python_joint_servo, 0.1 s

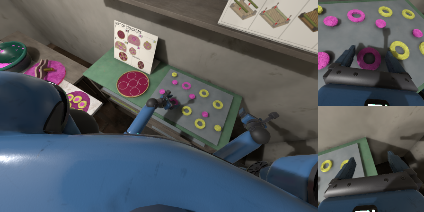R joints 40 -11 130 13 -67 166, 442 -460 159, 73 -34 -59, -43 -91 0, 94. L joints -17 -10 108 29 -51 143, 485 0 43, 57 -58 -59, -71 -70 0, 88. Torso joints 668. Camera 89 15 772, 41 11 -91, 25 -97 0
right.servo_j([0.700, -0.199, 2.276, 0.229, -1.162, 2.893])
right.gripper.move(0.094)
left.servo_j([-0.304, -0.178, 1.882, 0.510, -0.891, 2.499])
left.gripper.move(0.088)
torso.move(0.668)

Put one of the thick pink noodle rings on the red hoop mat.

left.servo_j([-0.308, -0.180, 1.853, 0.520, -0.862, 2.483])
